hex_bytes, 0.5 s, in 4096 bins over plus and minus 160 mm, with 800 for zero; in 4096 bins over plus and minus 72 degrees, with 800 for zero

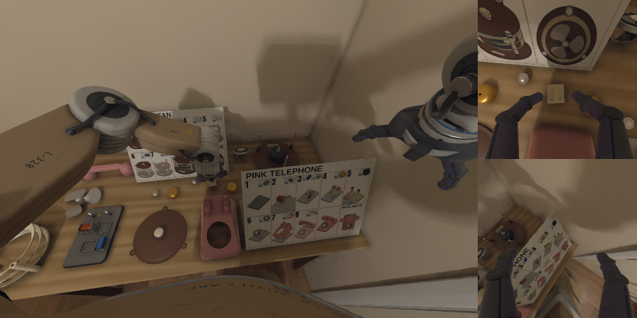R 296 241 204, 40 85 34, 64 0 -77, 126, tips 0 -74 146, 0 74 147. L -113 591 392, -10 92 38, 97 0 25, 46, tips 0 32 146, 0 -31 146. Base. Camera 1461, 0 77 64, 100 0 0

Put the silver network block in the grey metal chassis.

8008008008008008000008008008008008008008007FA810800800800A11800800800800800800800800800
